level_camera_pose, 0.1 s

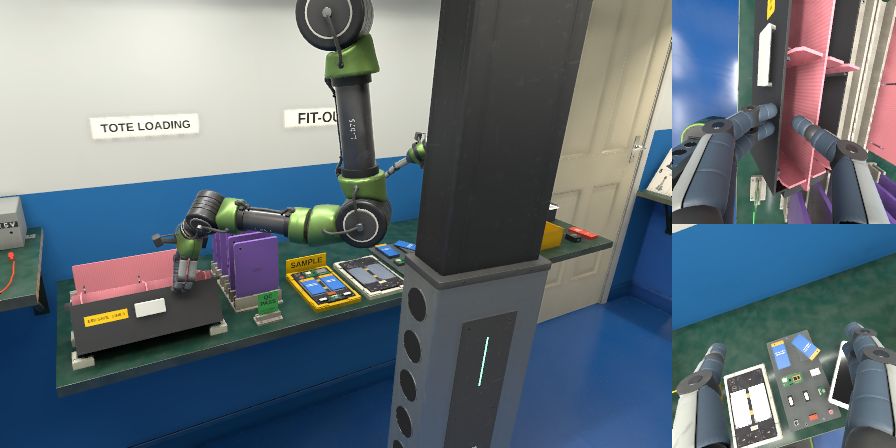R 252 424 1519, -20 76 62, 97 5 25, 126, tips 0 -75 146, 12 74 147, -12 74 147. L -363 573 1021, -29 96 -3, -46 -11 88, 17, tips 0 17 145, 12 -16 147, -12 -18 147. Base. Camera 1542, 1 37 93, 100 -3 0
R563606630480576562597505525126t500500500i500500500m500500500 L409643505471596497454489588017t500500500i500500500m500500500 B500500500

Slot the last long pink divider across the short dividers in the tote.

L411644502468595502454482587016i500499500m500501499
